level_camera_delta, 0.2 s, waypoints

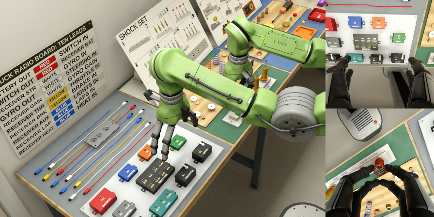R 180 834 921, 0 100 -1, -93 0 -38, 19, tips 19 -18 146, 18 18 146, -18 7 143, -18 -7 143. L -29 758 680, 0 100 0, 61 0 79, 126, tips 18 74 147, 18 -74 147, -18 -74 147, -18 74 147. Base. Camera 910, -6 69 72, 100 8 0

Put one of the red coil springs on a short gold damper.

R500500500501500500501t500499500i500501500m500502500r500498500 L500500501500500500500 B500500500
